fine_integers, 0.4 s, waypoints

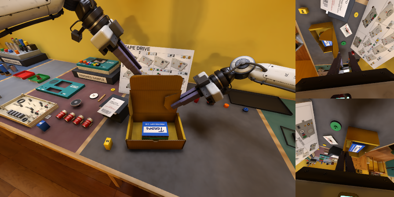R 474 -185 128, 13 76 -64, -99 14 -2, 6. L 542 -43 268, 0 -57 -82, 99 -13 9, 32. Base. Camera 153 -14 459, 75 -13 -65, -17 -99 0
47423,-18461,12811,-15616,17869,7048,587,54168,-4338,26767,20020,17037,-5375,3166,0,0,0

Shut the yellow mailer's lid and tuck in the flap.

47416,-18531,12759,-15634,17886,7057,0,51062,-10911,27392,20255,17181,-4938,3166,-10,-1,-4
